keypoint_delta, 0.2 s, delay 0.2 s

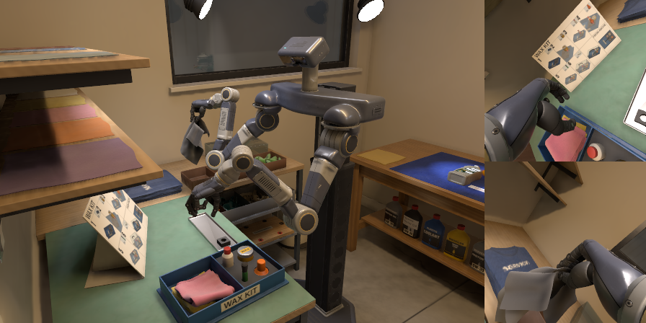R -248 389 1628, -43 87 22, -79 -49 38, 0, tips 15 37 125, 25 50 126, 3 48 125, -10 43 56, -22 42 51. L -142 554 998, -10 100 0, 99 10 -3, 44, tips 15 -17 124, 23 -76 125, 6 -76 125, -10 -40 66, -21 -39 60. Base. Camera 1576, -1 35 94, 100 3 0

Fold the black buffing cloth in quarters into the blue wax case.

R482488443507505490504507487t503525490i495487494m502490493r499500501l500500500 L500500500496501500505501500t500499500i500500500m500500500r500500500l500500500 B500500500
